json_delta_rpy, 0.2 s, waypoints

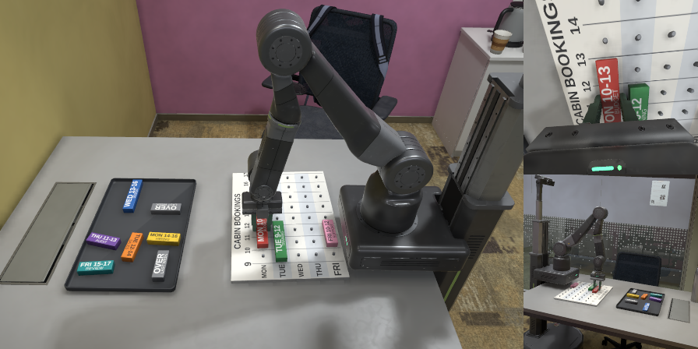R 402 -38 35, 0 1 -100, -100 -6 0, 31. Base. Camera 400 793 932, 0 -77 -64, -100 -1 1

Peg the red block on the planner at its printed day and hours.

{"arm": {"position": {"x": 0.3, "y": -0.1, "z": -6.3}, "grip": 0.19}, "base": {"forward": -0.2, "left": 0.0, "turn_left": 0.0}}
